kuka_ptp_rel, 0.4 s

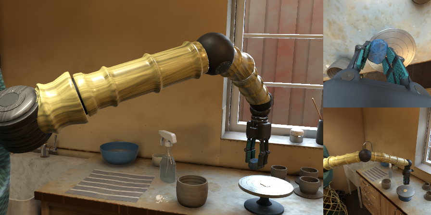R joints 126 52 16 63 -48 -66 19, 783 -759 173, -1 0 -100, -52 -85 0, 43. Torso joints 778. Camera -657 -793 609, 95 28 -17, 29 -96 2

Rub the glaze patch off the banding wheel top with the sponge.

PTP_REL {A1 -0.31, A2 0.08, A3 0.11, A4 -0.16, A5 0.20, A6 0.09, A7 -0.21}
GRIP(42.2)
